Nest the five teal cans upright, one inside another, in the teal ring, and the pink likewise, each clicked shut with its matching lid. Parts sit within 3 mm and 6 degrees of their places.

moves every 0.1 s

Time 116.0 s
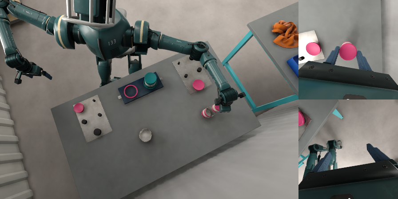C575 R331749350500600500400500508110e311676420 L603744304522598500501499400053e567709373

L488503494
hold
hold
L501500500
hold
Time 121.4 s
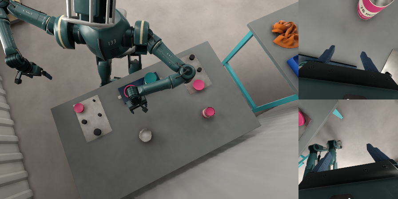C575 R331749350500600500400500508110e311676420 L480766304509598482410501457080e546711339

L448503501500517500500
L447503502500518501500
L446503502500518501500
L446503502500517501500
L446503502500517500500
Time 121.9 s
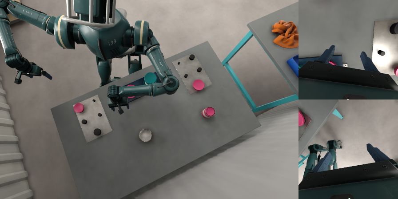C575 R331749350500600500400500508110e311676420 L451768305503598480401500488080e524713324

L446503502499516500500
L447504502499515501500
L447504502500515501500
L447503502500515500500
L446503502500514500500
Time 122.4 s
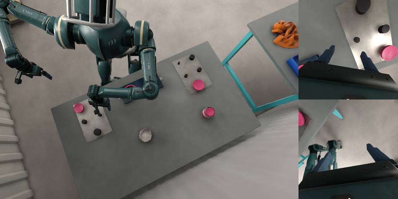C575 R331749350500600500400500508110e311676420 L421770306497598480402501518080e498714317

L447504502500513501500
L446505503500512501500
L447505503500511501500
L450505502500510501500
L453505501499509500500
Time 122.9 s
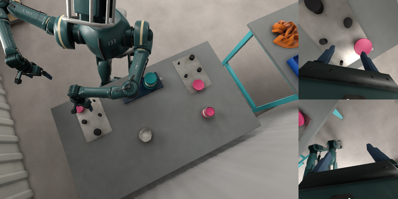C575 R331749350500600500400500508110e311676420 L392773308492598482408500540080e471716320

L463505501499506500500
L475505501500504501500
L488504499
L497501499
hold
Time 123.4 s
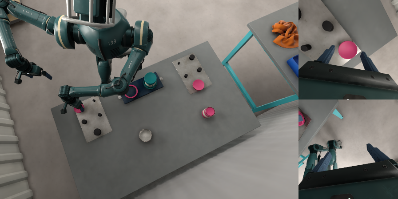C575 R331749350500600500400500508110e311676420 L380775308491598483411500546080e460717324

hold
hold
hold
L500505500
L500510501
L500513501
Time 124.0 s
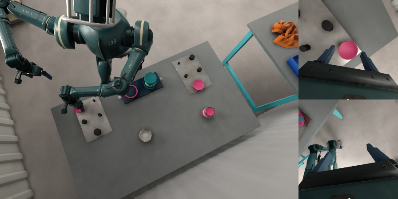C575 R331749350500600500400500508110e311676420 L380776308490598483411499546080e460718324

L500513501
L500509501
L499505500
L500503500
hold
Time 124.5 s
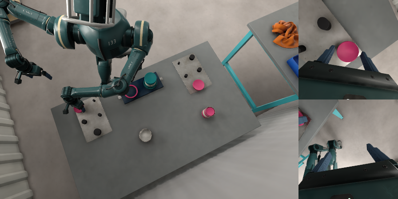C575 R331749350500600500400500508110e311676420 L380781308490598483411499546080e460720325

hold
L500500500500500500460
L500500500500500500460
L500500500500500500460
L500500500500500500460
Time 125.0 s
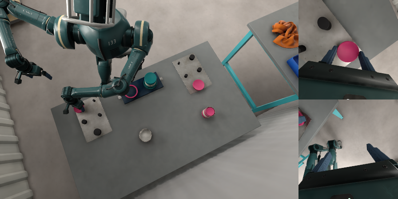C575 R331749350500600500400500508110e311676420 L380781308490598483411499546066e460720325

L500500500500500500490
L500500500500500500490
L500500500500500500490
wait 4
L503492500
L508485499500499500500
L520484499500498500500
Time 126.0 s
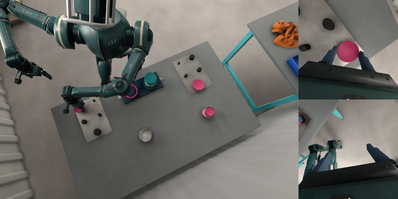C575 R331749350500600500400500508110e311676420 L383777308490598482411499545066e462718324

L533485498500496500500
L544487497500494500500
L551488497501493499500
L554490498501492499500
L554490498500491500500
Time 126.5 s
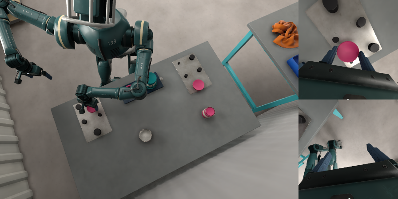C575 R331749350500600500400500508110e311676420 L408770307492598481406499534066e485714318

L554491497500490500500
L556493497501489499500
L554494497501489499500
L554493497500488499500
L556493497500487499500
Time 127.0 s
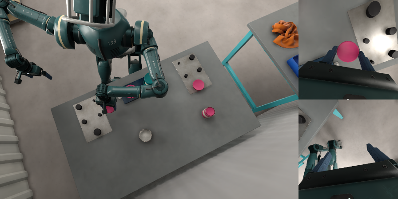C575 R331749350500600500400500508110e311676420 L438766305497598479401500513066e512711320

L555494498501487500500
L555495498501487500500
L555495497500487499500
L554495497500487499500
L554495497500487500500
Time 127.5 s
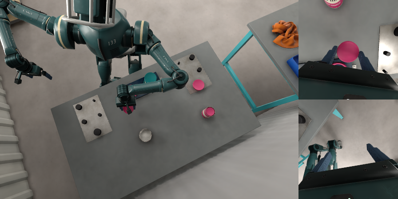C575 R331749350500600500400500508110e311676420 L466763304502598480400500490066e538710332

L554495498500486500500
L555495498500486499500
L555495497500486499500
L554495498500486500500
L555495498500486500500
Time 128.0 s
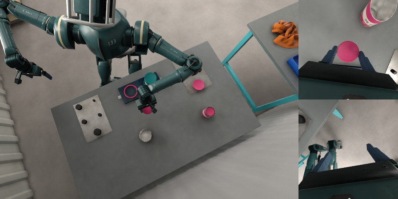C575 R331749350500600500400500508110e311676420 L499760303507598481408499462066e557710352

L554496498500486499500
L554496497501486499500
L554496497500487500500
L555496498500487500500
L555496498500487499500
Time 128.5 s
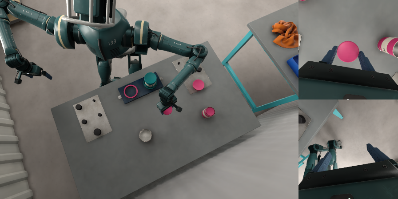C575 R331749350500600500400500508110e311676420 L530758301512598484420500440066e566710370

L554497498500487499500
L554497498500488500500
L555496498500488500500
L554496498500489499500
L554497498500489499500
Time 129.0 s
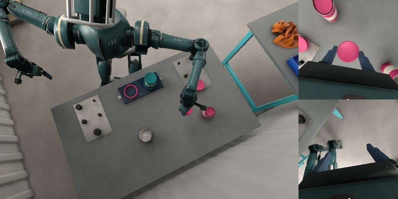C575 R331749350500600500400500508110e311676420 L559756300515598487436500423066e569711379

L554497497500490499500
L555497497500490499500
L554497498499491499500
L551498498499492500500
L547498498500494500500
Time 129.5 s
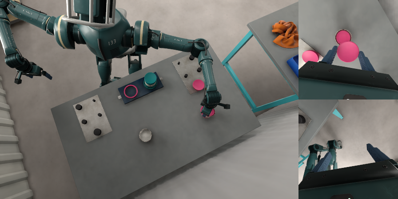C575 R331749350500600500400500508110e311676420 L589755299517598490450500413066e568711379

L538499497500495499500
L527500498
L513500498500499499500
Re500500500 L504500499e500496499
hold
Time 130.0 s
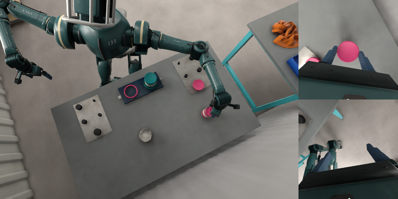C575 R331749350500600500400500508110e311676420 L599755299518598491453501412066e567710375

hold
hold
L498503501
L497506502
L496511503
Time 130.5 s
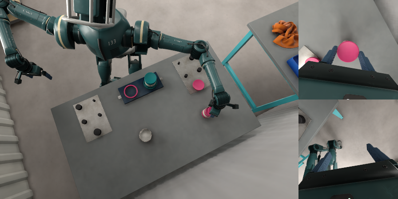C575 R331749350500600500400500508110e311676420 L598757299518598491453500412066e568710376

L496515503
L497517502
L498516501
L499513500
L500510500
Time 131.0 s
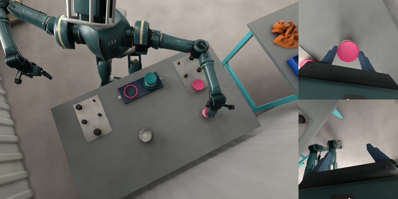C575 R331749350500600500400500508110e311676420 L597765300518598491453500411066e568711378

L500509500
L500509501
L500510501
L501511501
L501515502502500501500
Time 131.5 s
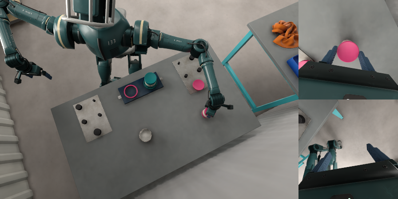C575 R331749350500600500400500508110e311676420 L597767300519598490453500411066e568711378

L501517502
L501517502
L501517502503500501500
hold
hold
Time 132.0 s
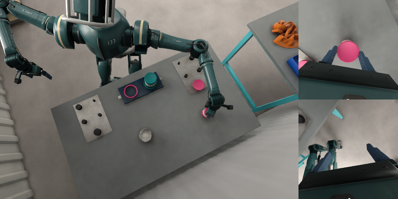C575 R331749350500600500400500508110e311676420 L596767300518598490454500411066e568711378

L501508501501500500500
L500499500500500500500
L499491499
L495483498
L484477494
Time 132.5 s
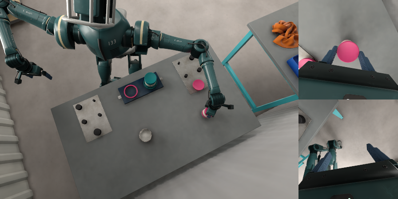C575 R331749350500600500400500508110e311676420 L596764300518598490454500411066e568711378

L472476489
L462479486
L455480483
L453483482
L452486482
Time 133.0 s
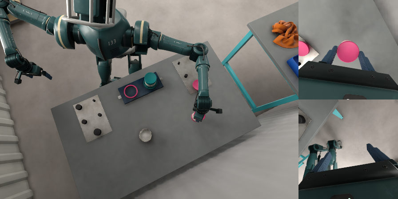C575 R331749350500600500400500508110e311676420 L572752291519598490454500411066e566710372

L452487482
L450488481e489492475
L450489481
L451490482
L451491482
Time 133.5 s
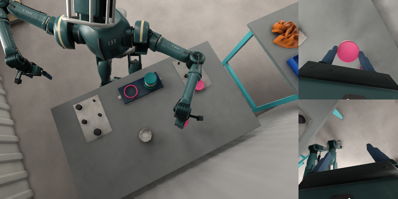C575 R331749350500600500400500508110e311676420 L545746281519598490454500411066e560707357

L450491482
L450491481500501500500
L451492481
L450493481
L450494482
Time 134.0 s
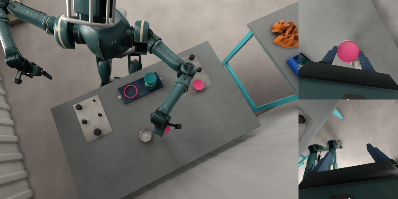C575 R331749350500600500400500508110e311676420 L517741270519598491453500412066e547704340

L452495482
L455496483
L466498487
L477500492
L488501496
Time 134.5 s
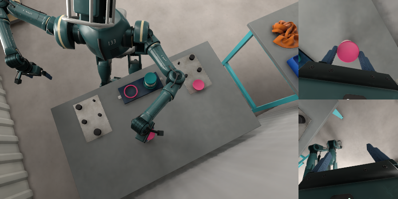C575 R331749350500600500400500508110e311676420 L498740264519598490453500412066e532702328

hold
hold
hold
L497500499
L494501499
L492502499
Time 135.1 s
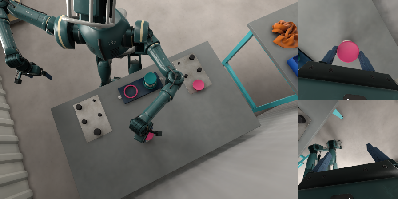C575 R331749350500600500400500508110e311676420 L497740263519598490453500412066e530702328

L492503499
L494505499
L496506499
L498508500
L499510500
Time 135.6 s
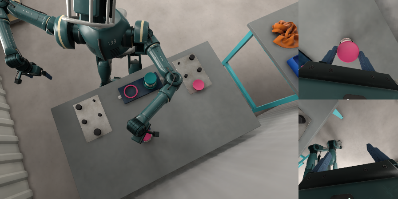C575 R331749350500600500400500508110e311676420 L494743263519598490453500412066e529703327

L500514500
L500519500
L500523500
L500524500
L500525500e502506501
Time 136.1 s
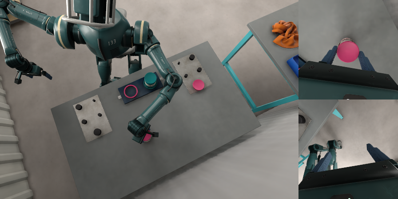C575 R331749350500600500400500508110e311676420 L494753263519598490453500412066e530708327

L500524500e502506501
L501519500
L501513500
L500506500
hold
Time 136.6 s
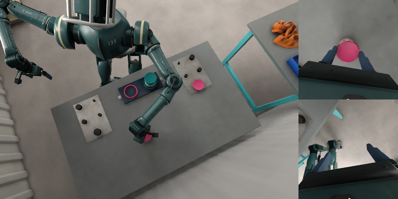C575 R331749350500600500400500508110e311676420 L494763263519598490453500412066e530711327

hold
hold
L500500500500500500510
L500500500500500500507
hold
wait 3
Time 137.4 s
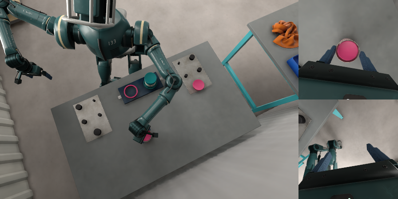C575 R331749350500600500400500508110e311676420 L494763263519598490453500412073e530711327

L504495504
L509490508
L517490515500500501500
L525495523501500501521
L532499530501500501500
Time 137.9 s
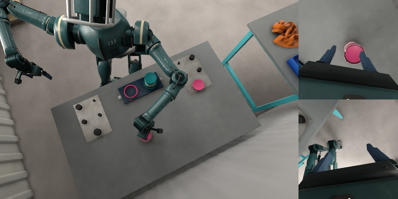C575 R331749350500600500400500508110e311676420 L501760269518598490453500412077e539710333

L535500534501500502500
L536502535502500502500
L537503535502500502500
L536504535502500503500
L537505536502500503500
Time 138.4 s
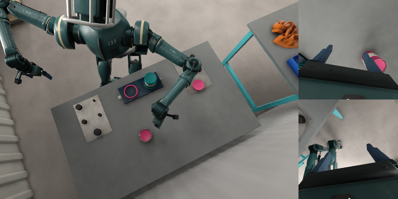C575 R331749350500600500400500508110e311676420 L519760286514599492453500412094e558711353

L537506536502500502500
L536505535502500502500
L537506535502500503500
L537506536502500503500
L536506535502500503500
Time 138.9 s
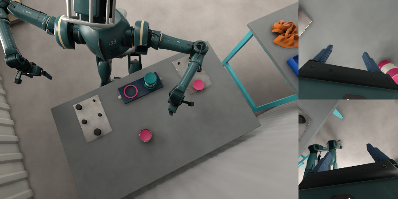C575 R331749350500600500400500508110e311676420 L541764308509599495453500412094e568711379

L536507535502500503500
L537507535502500502500
L536507535502500502500
L536508535502500502500e498499540
L537508535501500502500e496500537
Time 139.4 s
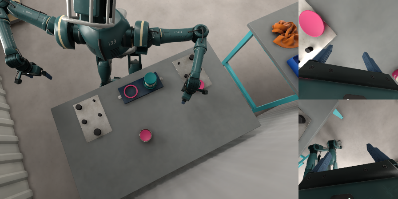C575 R331749350500600500400500508110e311676420 L559767326504600498453500412094e570710403

L537508535501500502500e495501535
L536508535501500502500
L534509533501500502500
L532510531
L524510523501500500500
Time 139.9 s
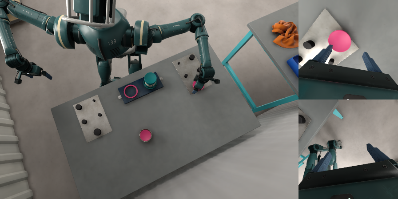C575 R331749350500600500400500508110e311676420 L580772346500600499452499412094e566709420

L517508516501500500500
L508504508
L502501502
hold
L500500499
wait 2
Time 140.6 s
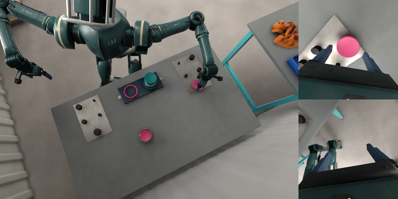C575 R331749350500600500400500508110e311676420 L585775350500600500452500412094e565709422

L500505500
L500510500
L500512500
L500513501
L500510501e501504498
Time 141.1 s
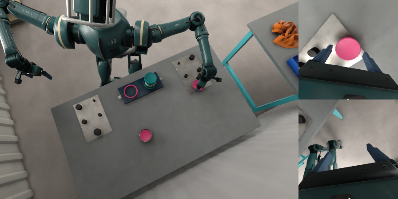C575 R331749350500600500400500508110e311676420 L585779350500600500452500412094e565709421

L500506500
hold
hold
L500500500500500500460
L500500500500500500460
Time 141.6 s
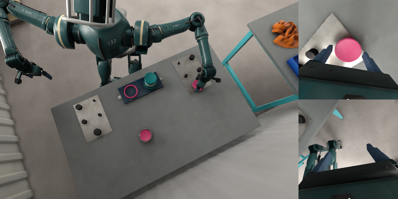C575 R331749350500600500400500508110e311676420 L585781350500600500452500412088e565710421

L500500500500500500460
L500500500500500500460
L500500500500500500490
L500500500500500500490
L500500500500500500490
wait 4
L498493498
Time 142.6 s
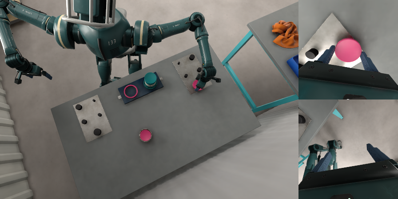C575 R331749350500600500400500508110e311676420 L585781350500600500452500412079e565710421

L495485495
L487484487
L479486478
L471486470
L466486466e507503473
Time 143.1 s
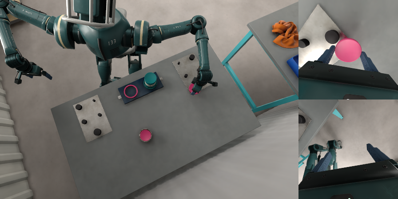C575 R331749350500600500400500508110e311676420 L574772339500600500452500412079e567709415

L465488464e507505467
L464489462
L464490462
L464491464
L464491464
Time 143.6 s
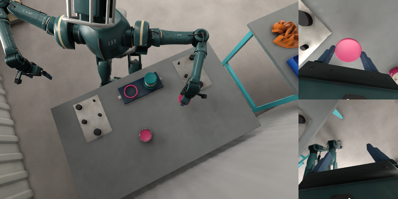C575 R331749350500600500400500508110e311676420 L554767319500600500452501412079e570711395

L463491463
L463492463
L464492463
L464492463e488499455
L463492462e484497454
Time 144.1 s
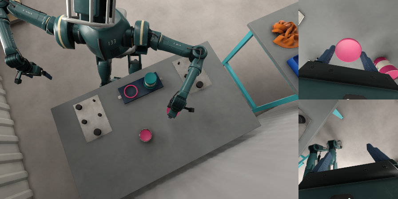C575 R331749350500600500400500508110e311676420 L536762300500600501452500412079e566711369

L464493463e481497456
L464493464500501500500e478498457
Re501500500 L464494463e474497459
L464494463
L465494464
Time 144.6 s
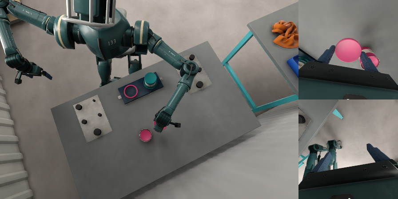C575 R331749350500600500400500508110e311675420 L516759280500600501452501412079e552710345

L467495467
L474497474
L482499482
L492500491
hold
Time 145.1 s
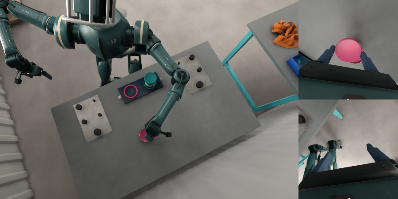C575 R331749350500600500400500508110e311675420 L504758268500600501452501412079e539709333

hold
hold
L492501497
L484502493
L480504492
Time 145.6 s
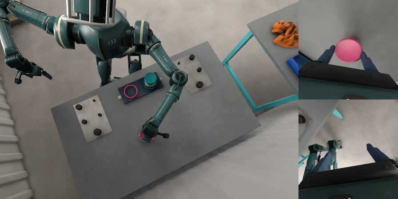C575 R331749350500600500400500508110e311675420 L499758266500600501452501412079e537709331

L480506492
L484507493
L491507496
L496507498
L499508500
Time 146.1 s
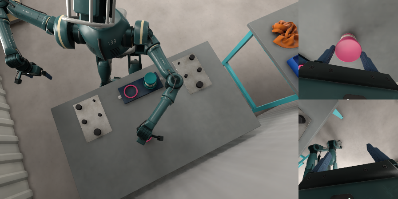C575 R331749350500600500400500508110e311675420 L493762263500600501452501412079e531711328

L500509500
L500510500
L500510501
L501513502
L501517502502500500500
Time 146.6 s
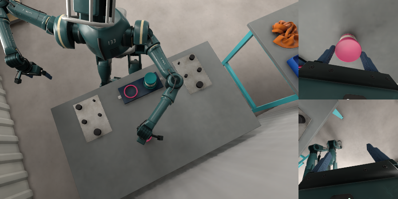C575 R331749350500600500400500508110e311675420 L493765263499600500452500412079e532712328

L501520503
hold
hold
L501509501501500500500
L500500501500500500500
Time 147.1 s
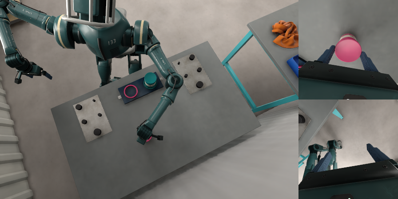C575 R331749350500600500400500508110e311675420 L493765263499600500452499412079e532712328

L500492501
L499484504
L495478513
L492477523
L489478533
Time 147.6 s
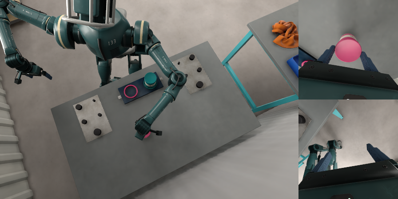C575 R331749350500600500400500508110e311675420 L491755271500600499452499412079e535709330

L486480541
L485485545e515491512
L485488546
L484490547
L484492546501501500500
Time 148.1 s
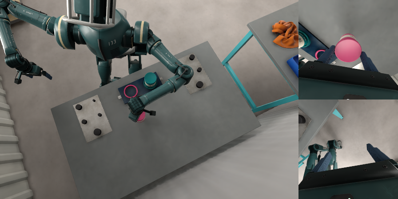C575 R331749350500600500400500508110e311676420 L482748296500600499452499413079e543705337

L484495548
L484496547
L483499548
L484503546
L486508541
